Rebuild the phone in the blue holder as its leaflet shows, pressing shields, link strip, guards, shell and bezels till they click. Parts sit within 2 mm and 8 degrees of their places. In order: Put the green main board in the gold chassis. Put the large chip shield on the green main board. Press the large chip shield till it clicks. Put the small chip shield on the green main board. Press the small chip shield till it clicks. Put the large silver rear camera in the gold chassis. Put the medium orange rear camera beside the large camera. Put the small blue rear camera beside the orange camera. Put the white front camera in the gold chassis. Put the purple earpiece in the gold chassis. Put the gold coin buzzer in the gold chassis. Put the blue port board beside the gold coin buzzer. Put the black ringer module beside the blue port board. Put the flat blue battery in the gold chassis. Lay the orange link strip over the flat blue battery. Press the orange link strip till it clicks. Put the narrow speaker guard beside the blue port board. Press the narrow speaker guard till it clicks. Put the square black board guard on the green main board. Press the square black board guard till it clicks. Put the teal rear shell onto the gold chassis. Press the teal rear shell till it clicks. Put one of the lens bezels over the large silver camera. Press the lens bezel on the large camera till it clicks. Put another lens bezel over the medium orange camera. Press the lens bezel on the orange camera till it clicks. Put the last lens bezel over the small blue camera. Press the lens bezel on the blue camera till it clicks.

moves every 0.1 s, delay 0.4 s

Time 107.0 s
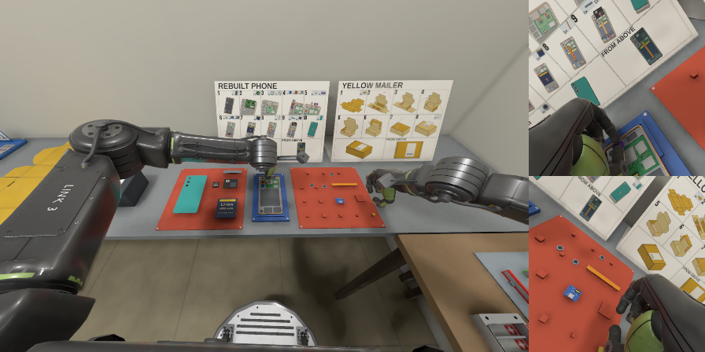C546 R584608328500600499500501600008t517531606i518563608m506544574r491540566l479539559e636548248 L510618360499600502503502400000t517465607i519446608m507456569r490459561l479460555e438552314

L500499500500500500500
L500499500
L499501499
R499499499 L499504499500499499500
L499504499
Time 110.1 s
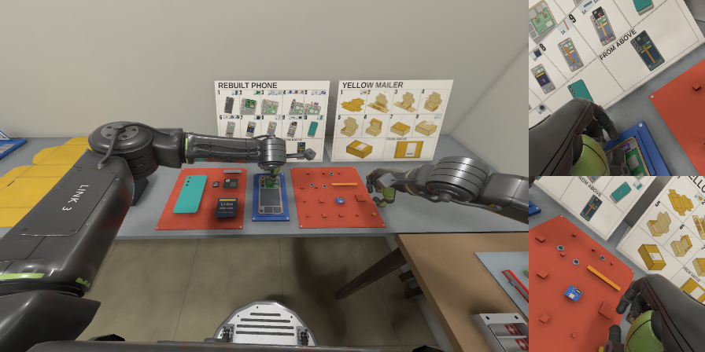C546 R584607329500600500500500600008t517531606i518563608m506544574r491540566l479539559e636548248 L511618361500600502505502400004t517467607i518439608m507457571r490459564l478460558e440553315

R503503495501514499500 L471491487
R504506492500522499500 L455492480l501501501e456491490
R505508491500527499500 L445495475500501500500e447491484
R506509491501530499500 L440494474e441490477
R507509491501529499500 L440493473499501500500
R506507492501525499500 L440492473
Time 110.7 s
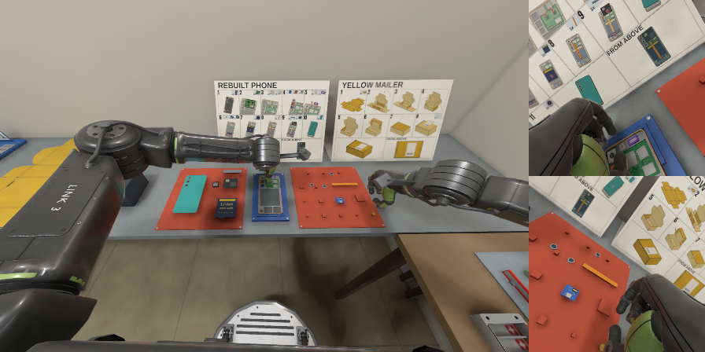C546 R585609327500600500514500599008t517531606i518563608m506544574r491540566l479539559e635548250 L503616358500600502505502400017t517476607i517431607m507457574r490459566l478460559e427550312

R504505494501519500500 L441492473499501501500
R502502497500510500500 L440491472499501501500e448496452
R500500499500503500500e498496505 L440491472e450497444
L440491472499501500500e453502436
L442492474499501500500
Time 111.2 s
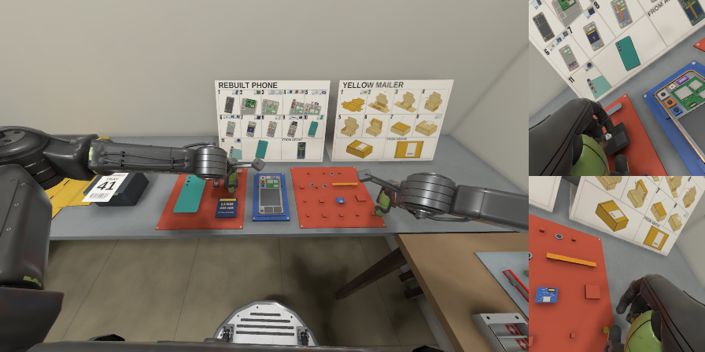C546 R589613323502600502560498580008t517531606i518563608m506544574r491540566l479539559e634547258 L472612344501600502504502400018t517476607i517430607m507457574r490459566l479461560e397547295

R500499499 L452494478
L464495483499501500500
L481497491
hold
hold
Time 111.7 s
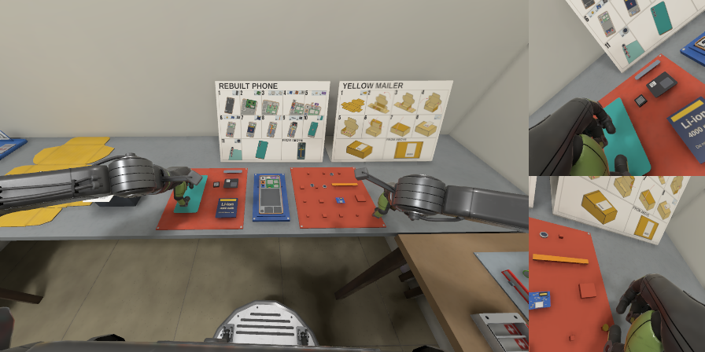C546 R590614323501600502564498577008t517531606i518563608m506544574r491540566l479539559e633546260 L441609330501600501502501400018t517476607i517430607m507457574r490459566l479461560e375550262

hold
hold
L499499499
R499499499
hold
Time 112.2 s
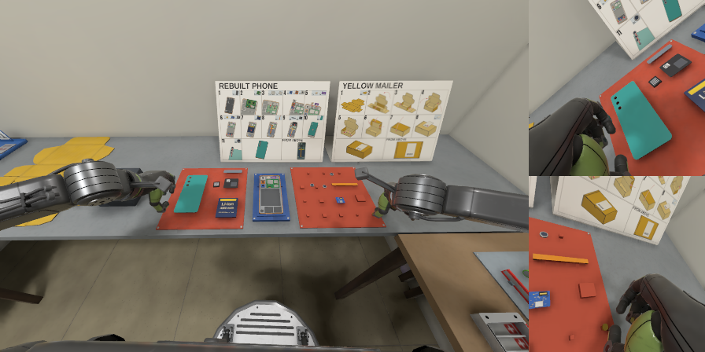C546 R590614323501600502564498577008t517531606i518563608m506544574r491540566l479539559e633546260 L434608326501600500501500400018t517476607i517430607m507457574r490459566l479461560e372551256

R499500500
hold
hold
hold
R501507499
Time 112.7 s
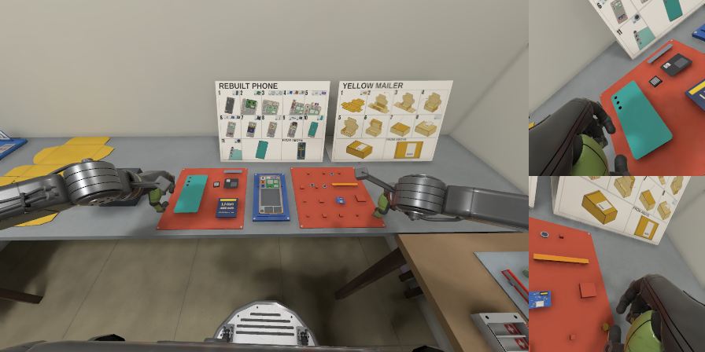C546 R589614323501600502564498577008t517531606i518563608m506544574r491540566l479539559e633546260 L434608326501600500501500400018t517476607i517430607m507457574r490459566l479461560e372551256

R501515499
R500516499
R500513500
R500509500e499506503
R500505500e499508501
hold
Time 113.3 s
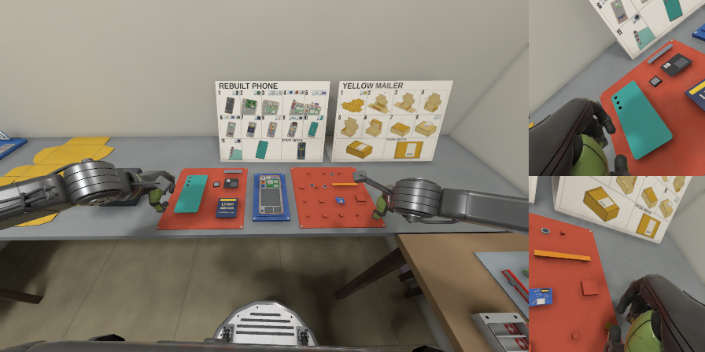C546 R590619323501600502564498577008t517531606i518563608m506544574r491540566l479539559e633548261 L434608326501600500501500400018t517476607i517430607m507457574r490459566l479461560e372551256

hold
hold
R500500499
Rt500505500i500495500
hold
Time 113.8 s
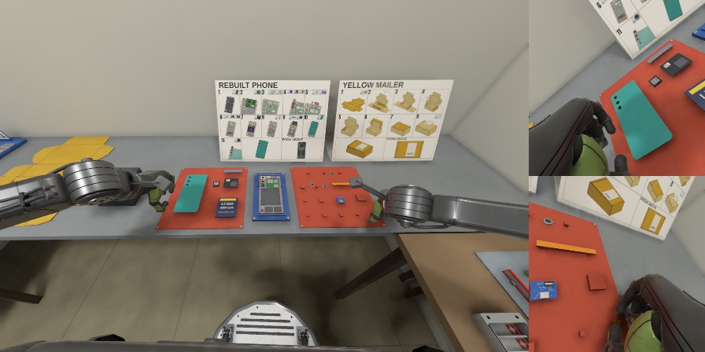C546 R590621323502600502564498577008t517531606i518563608m506544574r491540566l479539559e633549262 L434607326500600500501500400018t517476607i517430607m507457574r490459566l479461560e372551255

Ri500495500
Ri500495500
Rt500501500i500495500
Rt500501500i500495500
Rt500499499i500499499
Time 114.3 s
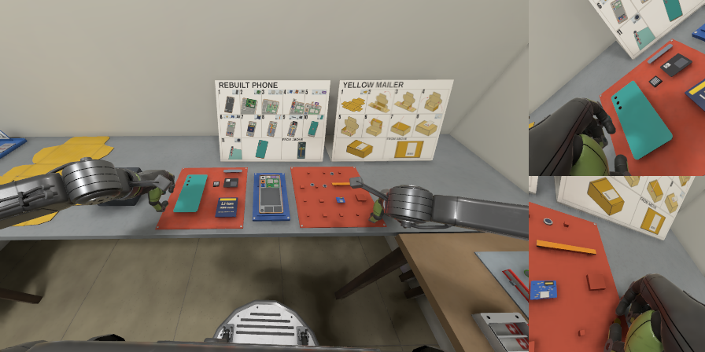C546 R589622323502600502564498577002t517535606i518559608m507544574r491540566l479539559e633549262 L434607326501600500501500400018t517476607i517430607m507457574r490459566l479461560e372551255

Rt501500498i501499498m500500497r500500498l500500498
Rt501503498i501497498r500500497
Rm500500497l500500497
Rm500500497r500500497
Rt500503499l500501498
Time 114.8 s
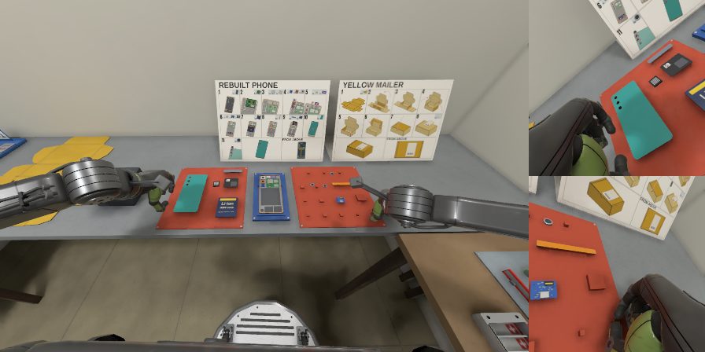C546 R590622323502600502564498577000t517535606i519555608m507544574r491540566l479539559e633549262 L434607326501600500501500400018t517476607i517430607m507457574r490459566l479461560e372551255

Rm500500498r499501498
hold
R500496500
R498491500
R485487500
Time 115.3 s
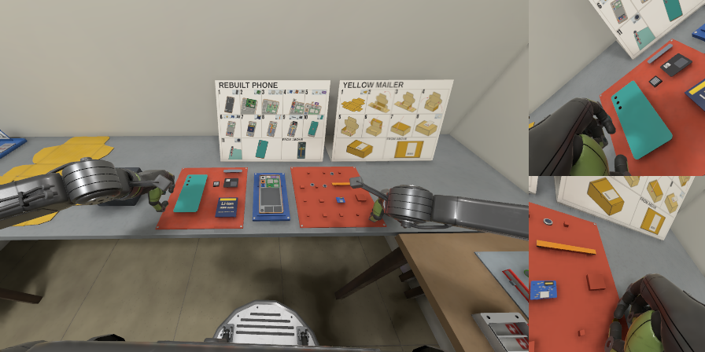C546 R590622323502600502564498577000t518535606i519555608m507544569r491540562l479540556e633549262 L434607326501600500501500400018t517476607i517430607m507457574r490459566l479461560e372551255

R469485500
R452487501499500499500
R440492502
R434496502500500500500
R433499502e443496559
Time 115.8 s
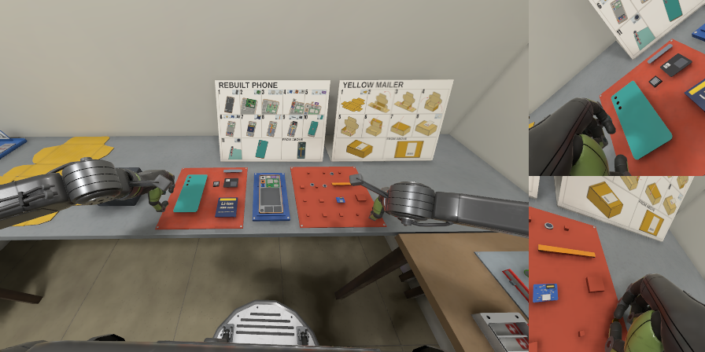C546 R585618323501600502564498577000t518535606i519555608m507544569r490541561l478540555e630547267 L434607326500600500501500400018t517476607i517430607m507457574r490459566l479461560e372551256

R434499502
R435499501
R435500501e432492535
R435499501e426479526
R435500501e429488519
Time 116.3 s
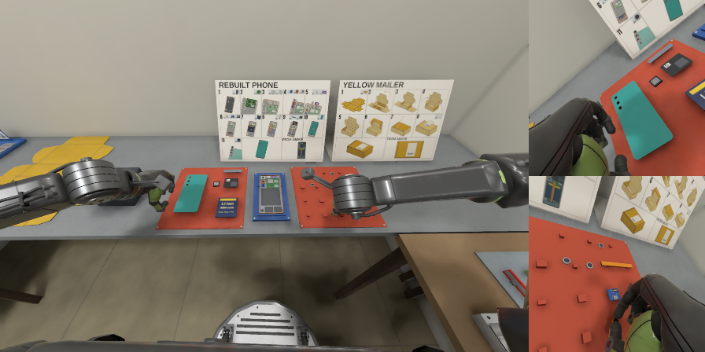C546 R553615324502600502564497577000t517535606i519555608m507544569r490541561l478540555e604545298 L434607326501600500501500400018t517476607i517430607m507457574r490459566l479461560e373551255

R437502501e434502512
R447506501500499501500e448509507
R462509500
R481505500
R495501499
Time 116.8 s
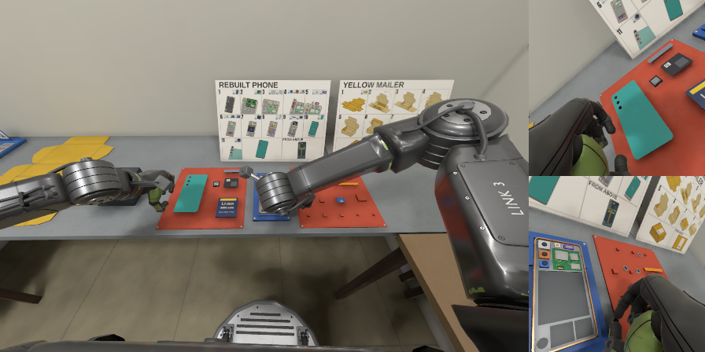C546 R517616325502600502564497576000t518535606i519555608m507544569r490541561l478540555e567541311 L434607326501600500501500400018t517476607i517430607m507457574r490459566l479461560e373551255

hold
R501499499
hold
hold
hold
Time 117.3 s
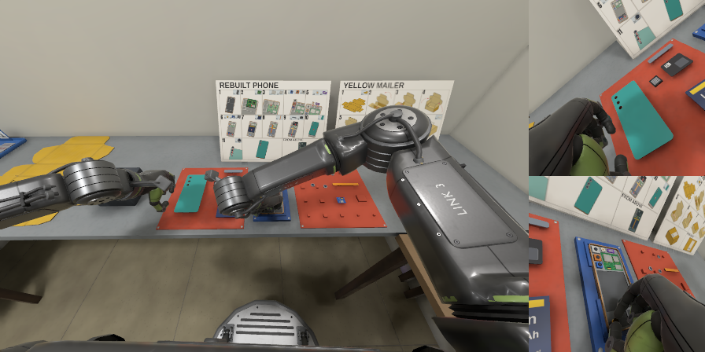C546 R503618326502600502564497577000t517535606i519555608m507544569r490541561l478540555e557544312 L435607326501600500501500400018t517476607i517430607m507457574r490459566l479461560e373551256

R502499500
hold
hold
hold
R501502499
R501505498
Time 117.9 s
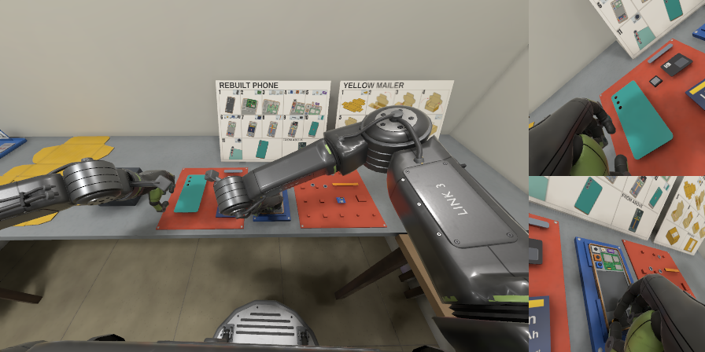C546 R504619326502600502564498577000t517535606i519555608m507544569r490541561l478540555e557544312 L434607326501600500501500400018t517476607i517430607m507457574r490459566l479461560e373551255

hold
R500501499
hold
hold
Rt501502499i500498499
Rt500501500i500499500
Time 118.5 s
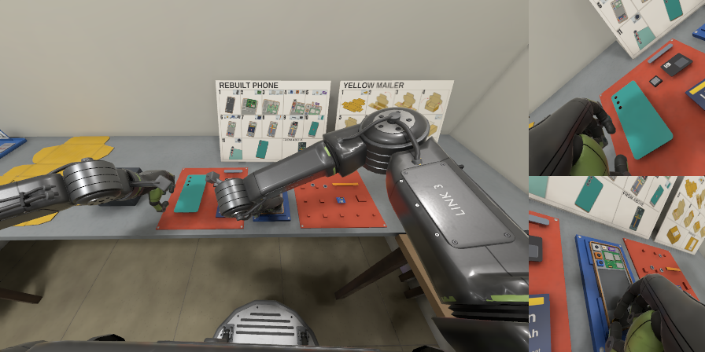C546 R504620326502600502564497577000t517535606i519555608m507544569r490541561l478540555e557545312 L434607326501600500501500400018t517476607i517430607m507457574r490459566l479461560e373551255

Rt500499500i500501500
Rt500497500i500504500
Rt500495501i500505500
Rt500498500i499506500m500500502r500500502l500500501
Ri499503500m500500504l500499502
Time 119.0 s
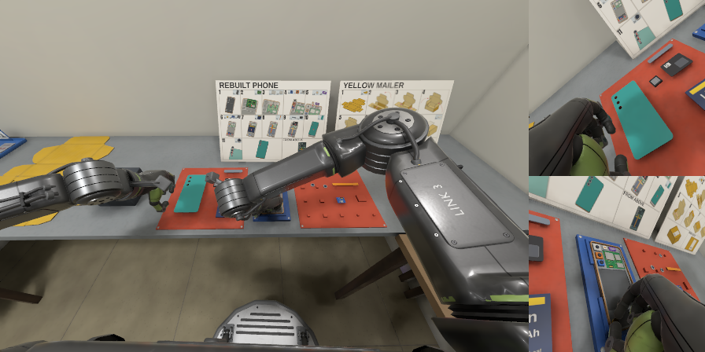C546 R503620326502600502564497577000t518535606i519555608m507544569r490541561l478540555e557545312 L434607326501600500501500400018t517476607i517430607m507457574r490459566l479461560e373551255

Rt500501500r500500502
R501498499r500500502l500500502
R501497499m500500502r500500502
R501495499r500500502l501500502
R501492499r500500502
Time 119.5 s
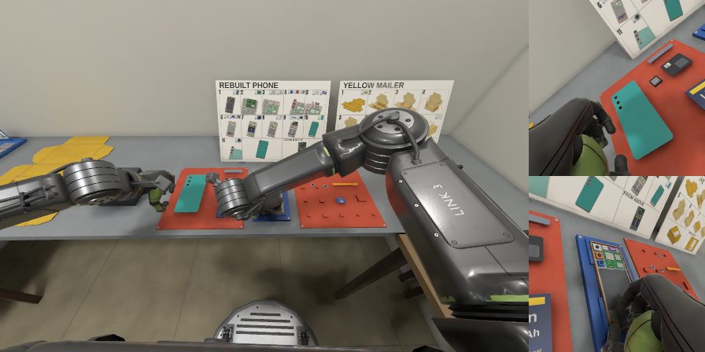C546 R503620326502600502564497577006t518532606i518561608m507544572r490540563l478539557e557545312 L434607326501600500501500400018t517476607i517430607m507457574r490459566l479461560e373551255

R501491499
R501494499
hold
hold
R514495502500505500500t499495500i499506500 L496496495
